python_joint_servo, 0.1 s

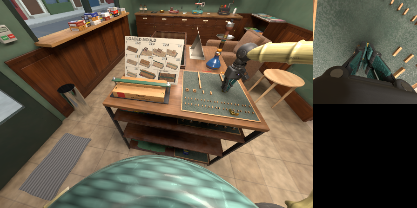R joints 134 50 37 101 114 71 26, 739 -380 41, 0 -1 -100, -15 99 -1, 4. Torso joints 506. Camera 128 9 492, 66 9 -74, 13 -99 0
arm.servo_j([2.340, 0.878, 0.654, 1.768, 1.983, 1.246, 0.455])
arm.gripper.move(0.004)
torso.move(0.506)

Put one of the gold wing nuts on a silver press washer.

arm.servo_j([2.344, 0.877, 0.656, 1.768, 1.986, 1.251, 0.455])
arm.gripper.move(0.000)
